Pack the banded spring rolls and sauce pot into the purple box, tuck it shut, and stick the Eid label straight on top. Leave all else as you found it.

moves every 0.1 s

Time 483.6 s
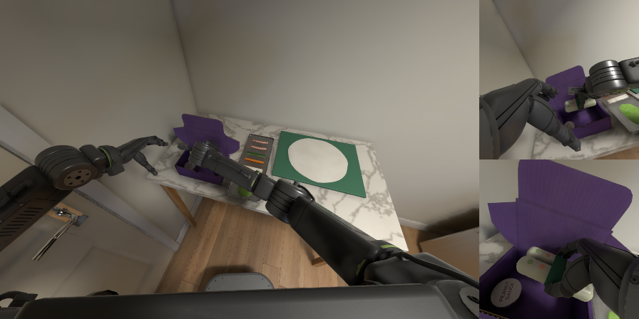C550 R465636369465591523541493591052t512510604i520574605m505575605r492535547l482535543e536601295 L442598331542588522489529405081t513510603i518411604m503410605r489410602l476412586e379582238 E498550

R500500501
R502499499500500500500
hold
hold
R502506500e500496503
R502514500e501495504
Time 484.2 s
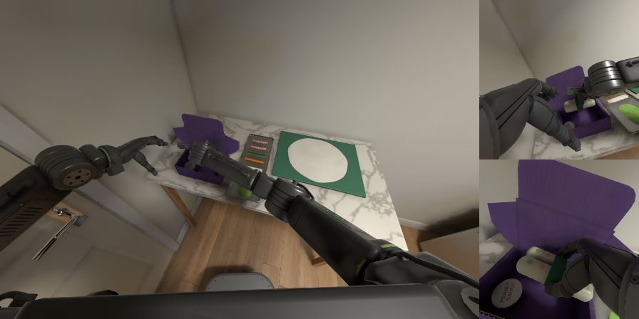C550 R465637370464591523541494591052t512510604i520574605m505575605r492535547l482535543e535600296 L442598331542588522489529405081t513510603i518411604m503410605r489410602l476412586e379582238 E498550

R504526501e500494505
R504534501e497495503
R505536501e494495501
R504533500e491496499
R503527499e490495499
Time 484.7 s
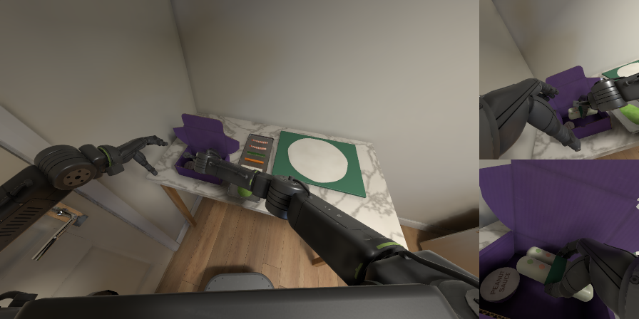C550 R466651371464591523541493591052t512510604i520574605m505575605r492535547l482535543e534598297 L442598331542588522489529405081t513510603i518411604m503410605r489410602l476412586e379582238 E498550

R502523498e488495498
R501520498e487495498
R502518499e486497496
R502513499e487499495
R502508499
